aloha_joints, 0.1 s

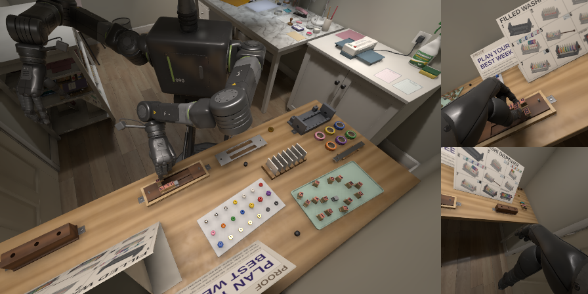R joints 57 114 -33 131 98 -65 29, 318 -400 241, 0 0 -100, 100 0 0, 96, tips 15 -12 123, 21 106 124, 4 106 125, -13 107 122, -28 104 102. L joints 101 -2 -109 108 55 -106 153, 426 -44 74, 31 -6 -95, -76 -61 -21, 3, tips 16 -34 124, 16 -59 125, 7 -45 63, -10 -43 56, -22 -42 51. Torso joints 277. Base. Camera 721 218 694, -58 -9 -81, -15 99 0
[1.757, -0.038, -1.911, 1.891, 0.965, -1.844, 2.672, 0.03, 0.016, -0.034, 0.124, 0.016, -0.059, 0.125, 0.007, -0.045, 0.063, -0.010, -0.043, 0.056, -0.022, -0.042, 0.051, 0.989, 1.981, -0.579, 2.287, 1.716, -1.127, 0.506, 1.00, 0.015, -0.012, 0.123, 0.021, 0.106, 0.124, 0.004, 0.106, 0.125, -0.013, 0.107, 0.122, -0.028, 0.104, 0.102, 0.277, 0.000, 0.000, 0.000]

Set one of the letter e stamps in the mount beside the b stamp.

[1.745, -0.037, -1.912, 1.889, 0.962, -1.847, 2.680, 0.00, 0.017, -0.044, 0.121, 0.018, -0.049, 0.122, 0.007, -0.045, 0.063, -0.011, -0.044, 0.055, -0.021, -0.041, 0.052, 0.989, 1.981, -0.580, 2.287, 1.716, -1.126, 0.506, 1.00, 0.015, -0.012, 0.123, 0.021, 0.106, 0.124, 0.004, 0.106, 0.125, -0.013, 0.107, 0.122, -0.028, 0.104, 0.102, 0.277, 0.000, 0.000, 0.000]
